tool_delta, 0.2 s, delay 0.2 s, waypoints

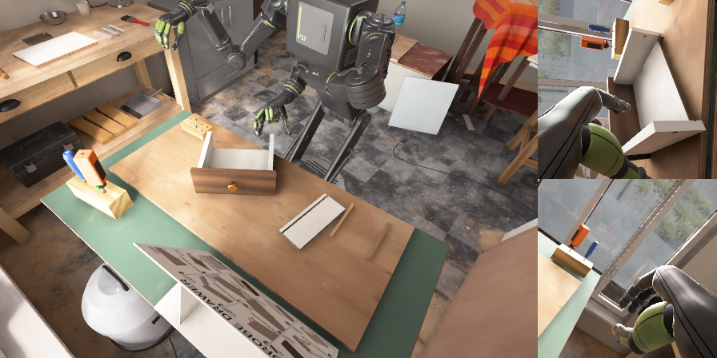R -367 494 1122, -27 87 -41, -48 -50 -72, 22, tips 15 28 124, 21 65 125, 4 66 125, -13 65 122, -28 68 110. L 26 646 803, 4 77 -64, 97 12 20, 95, tips 15 9 124, 23 -98 127, 6 -103 125, -10 -40 66, -21 -39 60. Base. Camera 1594, 1 74 67, 100 -1 0

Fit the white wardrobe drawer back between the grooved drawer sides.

R501500500500500500501t500500500i500500500m500501500r500500500l500500500 L460491525490506469501t500500500i500495498m500500499r500500500l500499499 B500500500
